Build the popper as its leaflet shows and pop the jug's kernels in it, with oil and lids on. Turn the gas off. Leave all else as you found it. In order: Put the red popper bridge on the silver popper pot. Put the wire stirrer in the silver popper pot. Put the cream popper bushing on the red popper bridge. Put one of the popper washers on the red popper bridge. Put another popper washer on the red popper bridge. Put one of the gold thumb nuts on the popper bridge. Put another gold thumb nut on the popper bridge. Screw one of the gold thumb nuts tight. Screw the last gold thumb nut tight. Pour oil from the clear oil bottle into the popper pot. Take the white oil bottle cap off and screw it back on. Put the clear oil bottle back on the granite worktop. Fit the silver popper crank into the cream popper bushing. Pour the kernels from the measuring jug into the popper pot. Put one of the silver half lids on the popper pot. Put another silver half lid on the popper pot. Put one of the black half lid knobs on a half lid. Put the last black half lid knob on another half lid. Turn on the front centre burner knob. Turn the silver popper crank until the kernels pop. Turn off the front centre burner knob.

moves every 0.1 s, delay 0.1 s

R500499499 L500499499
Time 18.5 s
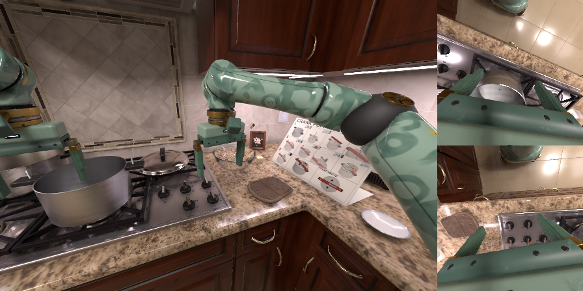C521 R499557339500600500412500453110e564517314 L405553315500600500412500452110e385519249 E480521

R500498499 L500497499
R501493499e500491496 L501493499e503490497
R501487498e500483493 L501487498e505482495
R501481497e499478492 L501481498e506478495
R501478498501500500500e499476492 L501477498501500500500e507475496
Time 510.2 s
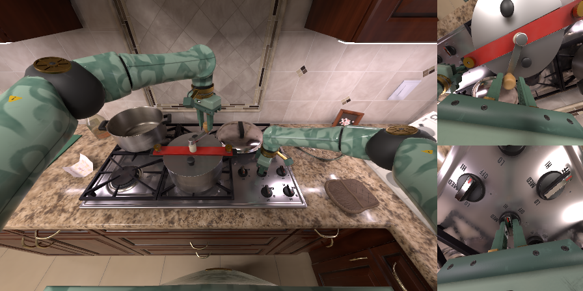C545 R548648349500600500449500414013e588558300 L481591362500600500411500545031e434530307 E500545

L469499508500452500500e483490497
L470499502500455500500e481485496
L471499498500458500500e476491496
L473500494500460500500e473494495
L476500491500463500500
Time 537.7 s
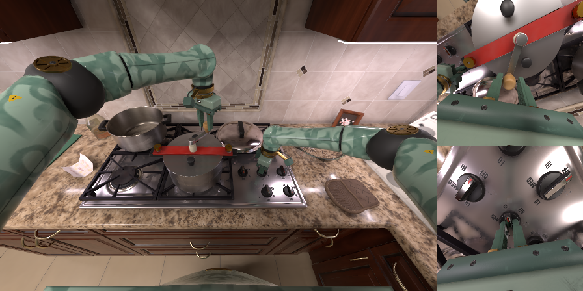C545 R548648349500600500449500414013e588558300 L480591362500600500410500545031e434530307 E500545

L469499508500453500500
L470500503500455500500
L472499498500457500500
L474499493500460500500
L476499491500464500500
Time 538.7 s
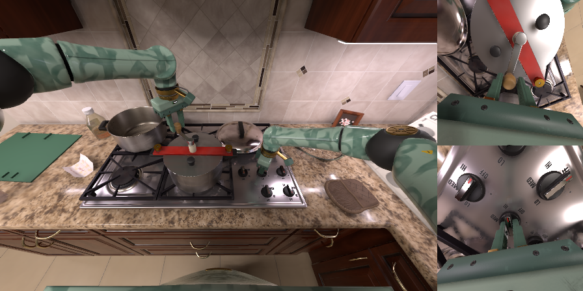C545 R548648349500600500449500414013e588558300 L456592357500600501437501423031e412522301 E500545

L495499492499486500500
L497499494499491500500
L499500496500495501500e497500499
L500500499500499501500e498505501
L502500502500503500500e498509502
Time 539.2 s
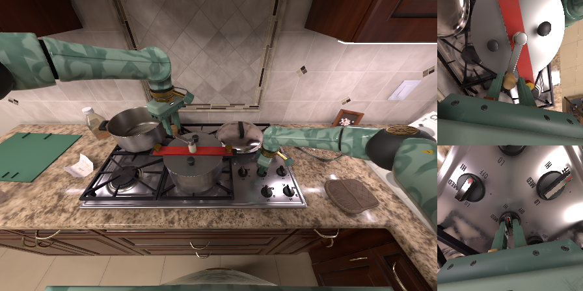C545 R548648349500600500449500414013e588558300 L454591354500600500449500414031e410521300 E500545

L504500505500508500500e502508503
L505499507500512500500e506506504
L508500508500516500500
L511499510500520500500
L514500511500524500500
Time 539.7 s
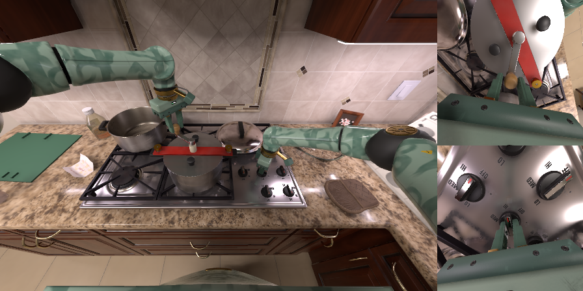C545 R548648349500600500449500414013e588558300 L457592358500600500430500429031e413525302 E500545

L516499512500528500500
L519500511500532500500
L522500509501534500500
L526500507501538500500
L529499504501541500500
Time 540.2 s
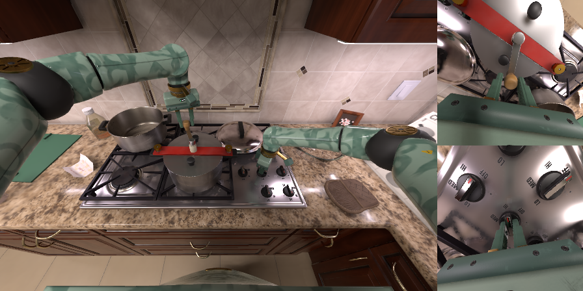C545 R548648349500600500449500414013e588558300 L468592364500600500402500482031e425532306 E500545

L531500499501544500500
L532500494501546500500
L532500488500548500500e516504501
L530500482500550500500
L526500476500552500500
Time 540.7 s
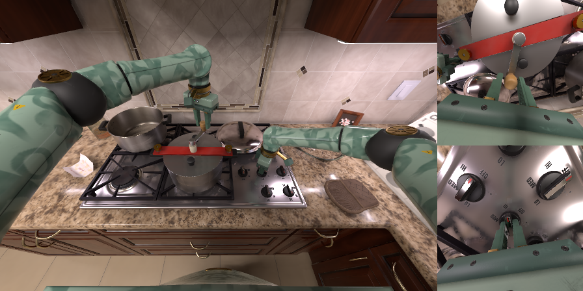C545 R548648349500600500449500414013e588558300 L484592359500600500423500563031e434536308 E500545

L522500471500553500500
L516500467500554500500
L510500463500555500500
L502500462500555500500
L495500463499554500500
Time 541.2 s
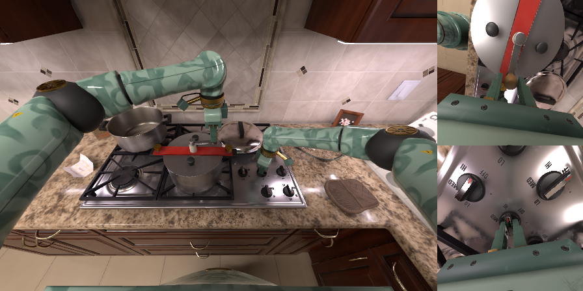C545 R548648349500600500449500414013e588558300 L491592342500600501512499599031e427541308 E500545

L487500466499554501500
L481500469499554501500e473510495
L475500473499553501500e470511493
L471500479499551500500
L469501486499549500500
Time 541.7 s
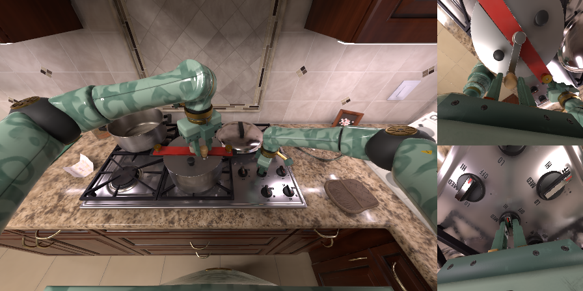C545 R548648349500600500449500414013e588558300 L480591327500600501590499544031e413548304 E500545

L469501491499548501500
L469500497499545501500
L471500502500543501500
L474500506500539500500
L477500509500536500500
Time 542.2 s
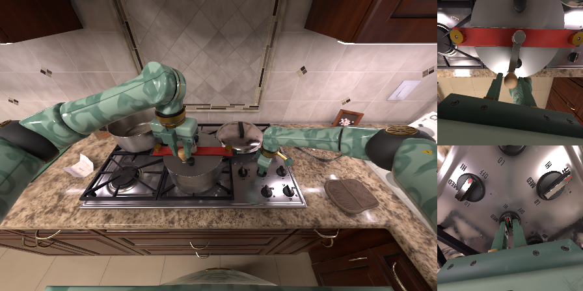C545 R548648349500600500449500414013e588558300 L465592326501600500594500465031e401556299 E500545

L480500511500533501500
L484500511500530501500e494505496
L488500511500526501500e495499498
L490500511500522500500e497499499
L493500510500518500500
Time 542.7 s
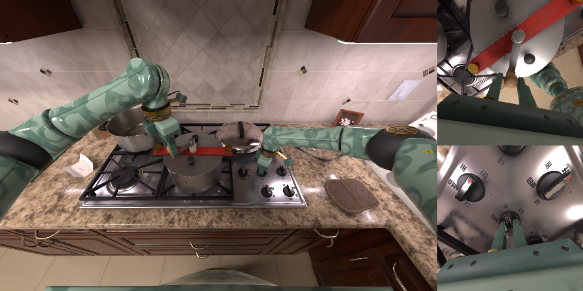C545 R548648349500600500449500414013e588558300 L456591331500600500563500422031e397558296 E500545

L495499508500514500500
L497499505500509500500
L499500503501505500500e500498500
L500500502
hold
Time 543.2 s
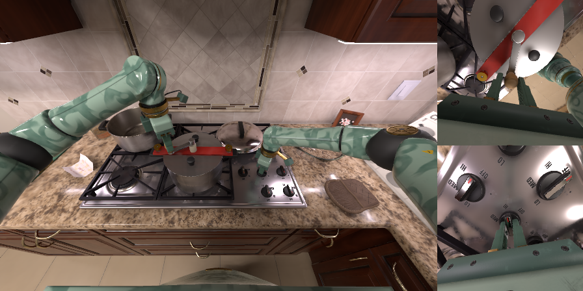C545 R548648349500600500449500414013e588558300 L454591334500600500550500413031e397558296 E500545

hold
hold
hold
hold
hold
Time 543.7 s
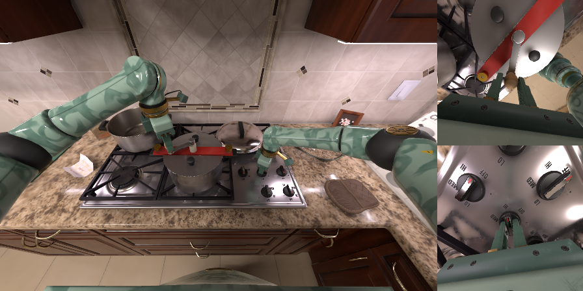C545 R548648349500600500449500414013e588558300 L454591334500600500550500413031e397558296 E500545

hold
hold
hold
hold
L501500498500499500500
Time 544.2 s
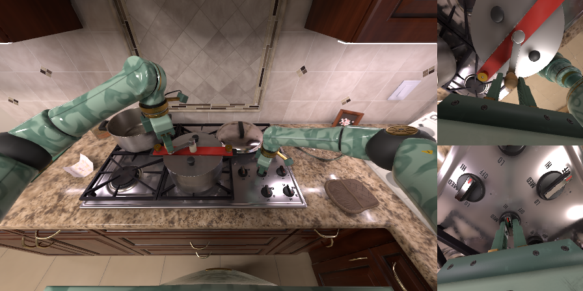C545 R548648349500600500449500414013e588558300 L454591334500600500550500413031e397558296 E500545

L502500497500496500500
L503499495500492501500
L505499494499488501500
L508500491499484500500
L510500489500480500500
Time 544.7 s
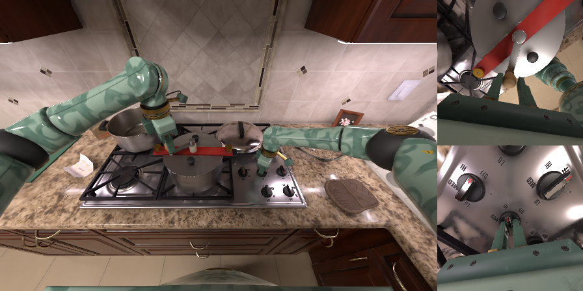C545 R548648349500600500449500414013e588558300 L456592331500600500564500423031e397556297 E500545

L513499488500476500500
L516499488500472500500
L519500489500469500500
L522500490500466500500
L526499492500462500500e516488509
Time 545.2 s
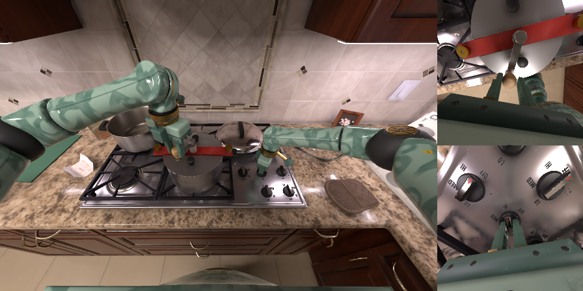C545 R548648349500600500449500414013e588558300 L465592326500600500594500467031e400549299 E500545

L529499495500459500500
L530499501500456500500
L531500506500454500500
L532500512500451499500
L531499517500449499500
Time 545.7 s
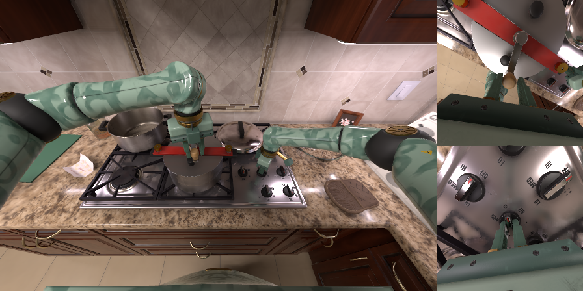C545 R548648349500600500449500414013e588558300 L481592327500600500588501547031e413541305 E500545

L527499523501448500500
L522499528501447500500
L516499533501446500500
L510499536501445500500
L502499538501445499500
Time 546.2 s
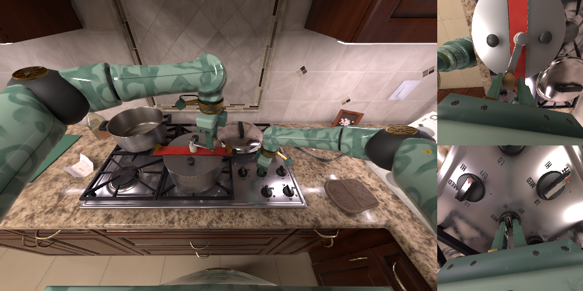C545 R548648349500600500449500414013e588558300 L491592342499600500509501600031e429533307 E500545

L495499538501445499500
L487499535501446500500
L481499531500446500500
L475500526500447500500
L472500521501449500500
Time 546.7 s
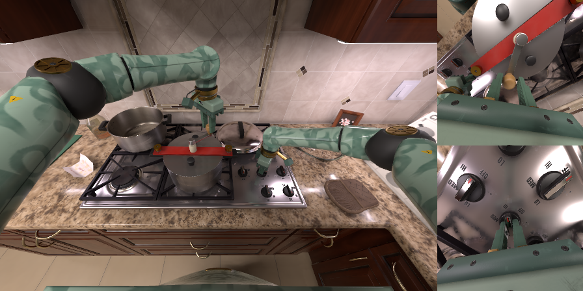C545 R548648349500600500449500414013e588558300 L484592360500600499421500561031e435531307 E500545

L469499515501451500500
L469499509501453500500
L470500503500455500500
L471500498500457500500
L474499493500460500500
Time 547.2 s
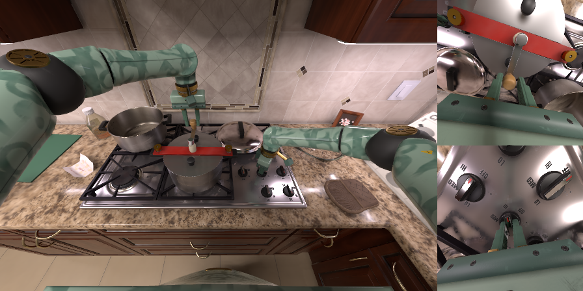C545 R548648349500600500449500414013e588558300 L467592364500600500402500479031e426527305 E500545

L476499490500463500500
L480500489499467500500
L484500488499471500500e480496494
L488499488499475500500e480500494
L490499489500478500500
